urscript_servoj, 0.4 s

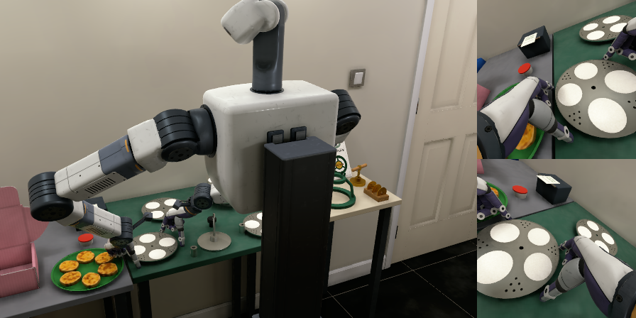R joints 36 3 -75 62 20 -35 51, 512 129 11, -10 25 -96, 91 40 1, 71, tips 15 -13 123, 15 104 124, 7 44 74, -10 40 65, -22 39 59. L joints 37 59 -93 96 -10 -35 122, 452 295 10, 8 -26 -96, -96 -28 0, 73, tips 15 13 123, 15 -106 124, 6 -44 74, -10 -40 66, -21 -39 60. Torso joints 892. Base. Camera -887 499 937, 84 -38 -39, -41 -91 1
servoj([0.6305, 0.0603, -1.3033, 1.0771, 0.3458, -0.6195, 0.8889]) # right
rq_move(65) # right
set_thumb([0.015, -0.013, 0.123]) # right
set_index([0.015, 0.104, 0.124]) # right
set_middle([0.007, 0.044, 0.074]) # right
set_ring([-0.010, 0.040, 0.065]) # right
set_little([-0.022, 0.039, 0.059]) # right
servoj([0.6501, 1.0277, -1.6307, 1.6688, -0.1722, -0.6114, 2.1257]) # left
rq_move(62) # left
set_thumb([0.015, 0.013, 0.123]) # left
set_index([0.015, -0.106, 0.124]) # left
set_middle([0.006, -0.044, 0.074]) # left
set_ring([-0.010, -0.040, 0.066]) # left
set_little([-0.021, -0.039, 0.060]) # left
set_torso([0.892])
set_base([0.000, 0.000, 0.0000])

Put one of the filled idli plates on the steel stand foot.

servoj([0.6281, 0.0562, -1.3025, 1.0744, 0.3382, -0.6201, 0.8928]) # right
rq_move(66) # right
set_thumb([0.015, -0.012, 0.123]) # right
set_index([0.014, 0.107, 0.123]) # right
set_ring([-0.010, 0.040, 0.066]) # right
set_little([-0.021, 0.039, 0.059]) # right
servoj([0.6414, 1.0241, -1.6250, 1.6699, -0.1897, -0.6201, 2.1352]) # left
rq_move(67) # left
set_thumb([0.015, 0.012, 0.123]) # left
set_index([0.016, -0.106, 0.124]) # left
set_middle([0.006, -0.043, 0.074]) # left
set_ring([-0.010, -0.040, 0.067]) # left
set_little([-0.021, -0.039, 0.059]) # left
set_base([0.000, 0.000, 0.0001])
